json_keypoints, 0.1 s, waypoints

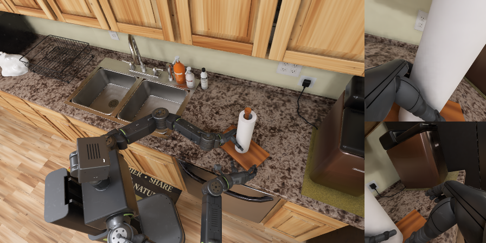R 631 -106 142, 57 68 -47, 79 -62 6, 81, tips 13 -11 103, 18 89 104, 3 90 105, -10 90 102, -23 87 86. L 713 27 86, 66 -56 -49, -67 -74 -5, 81, tips 13 10 103, 18 -88 105, 3 -90 105, -11 -91 102, -23 -88 86. Camera 356 -423 1076, 9 57 -82, 93 -34 -13
{"right": {"points": [562.8, -187.2, 198.5, 591.4, -75.1, 139.0, 670.4, -137.0, 145.4], "thumb": [13.1, -10.7, 103.0], "index": [18.3, 88.7, 104.4], "middle": [3.4, 89.7, 105.3], "ring": [-10.4, 89.9, 102.0], "little": [-23.1, 86.7, 86.4]}, "left": {"points": [633.8, 94.4, 145.0, 679.8, -10.5, 83.4, 747.1, 64.0, 88.7], "thumb": [12.6, 10.4, 103.2], "index": [17.5, -88.0, 104.6], "middle": [3.4, -89.8, 105.4], "ring": [-11.0, -90.6, 102.5], "little": [-23.4, -87.5, 85.9]}}

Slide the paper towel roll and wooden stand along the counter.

{"right": {"points": [562.8, -186.7, 199.0, 591.5, -74.9, 138.9, 670.5, -136.9, 145.6], "thumb": [12.9, -11.5, 103.0], "index": [18.2, 89.3, 104.5], "middle": [3.5, 89.8, 105.3], "little": [-23.3, 88.3, 86.0]}, "left": {"points": [633.8, 95.5, 144.5, 683.8, -5.2, 83.5, 743.1, 60.3, 88.1], "thumb": [12.6, 0.5, 104.8], "index": [17.5, -77.7, 105.7], "middle": [3.4, -79.1, 105.4], "ring": [-11.0, -79.8, 102.5], "little": [-23.4, -80.4, 89.5]}}
